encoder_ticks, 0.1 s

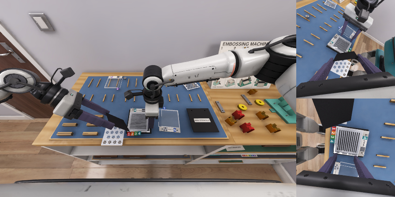R joints 96 15 -106 103 -88 75 -2, 388 -14 904, 0 0 -100, 100 -2 0, 68. L joints 86 78 -91 126 -64 59 -12, 347 167 986, 0 -63 -77, -77 -49 40, 99. Torso joints 390. Base. Head 0 50. Camera 147 0 1354, 64 0 -77, 0 -100 0
3139,2220,845,3223,1052,2899,2026,68,3026,2936,1008,3482,1321,2716,1911,99,390,0,0,2048,2048,2618

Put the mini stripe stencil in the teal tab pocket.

3158,2233,865,3234,1079,2920,1978,68,3026,2935,1008,3482,1321,2716,1911,94,390,0,0,2048,2049,2617
